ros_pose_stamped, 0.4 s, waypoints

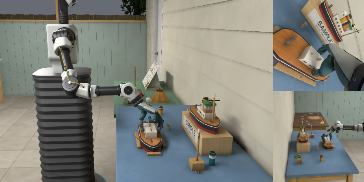R 486 -560 65, 1 -32 -95, 100 0 2, 67, tips 15 6 124, 24 88 125, 7 88 125, -10 41 66, -21 39 59. Base. Camera 308 -1849 577, 8 97 -24, 100 -8 1
pose: {position: {x: 0.4862, y: -0.5601, z: 0.0647}, orientation: {x: 0.700, y: 0.696, z: -0.107, w: 0.118}}
gripper: {position: 0.0672}
thumb: {thumb_x: 0.0153, thumb_y: 0.0056, thumb_z: 0.1243}
index: {index_x: 0.0237, index_y: 0.0876, index_z: 0.1254}
middle: {middle_x: 0.0067, middle_y: 0.0880, middle_z: 0.1250}
ring: {ring_x: -0.0098, ring_y: 0.0411, ring_z: 0.0656}
little: {little_x: -0.0214, little_y: 0.0386, little_z: 0.0589}
base: {forward: 0.0000, left: 0.0000, turn_left: 0.000}

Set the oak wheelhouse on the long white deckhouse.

pose: {position: {x: 0.4973, y: -0.5698, z: 0.1982}, orientation: {x: 0.520, y: 0.825, z: -0.113, w: 0.192}}
gripper: {position: 0.0649}
thumb: {thumb_x: 0.0154, thumb_y: 0.0082, thumb_z: 0.1243}
index: {index_x: 0.0237, index_y: 0.0863, index_z: 0.1254}
middle: {middle_x: 0.0067, middle_y: 0.0870, middle_z: 0.1250}
ring: {ring_x: -0.0098, ring_y: 0.0402, ring_z: 0.0660}
little: {little_x: -0.0209, little_y: 0.0395, little_z: 0.0595}
base: {forward: 0.0001, left: 0.0002, turn_left: 0.000}
